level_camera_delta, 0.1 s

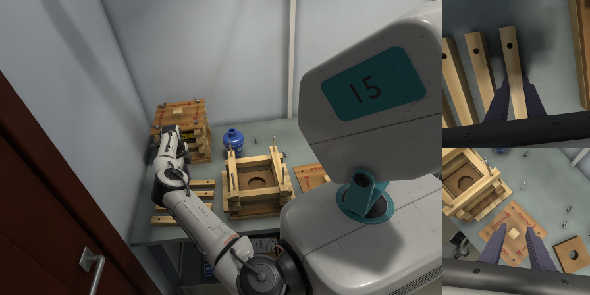R 292 576 690, -26 92 29, 74 0 67, 40. L -257 821 742, 0 100 0, 10 0 100, 25. Base. Camera 846, -9 66 75, 99 14 0

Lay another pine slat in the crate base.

R500500500 L501477500500500500475 B500500500
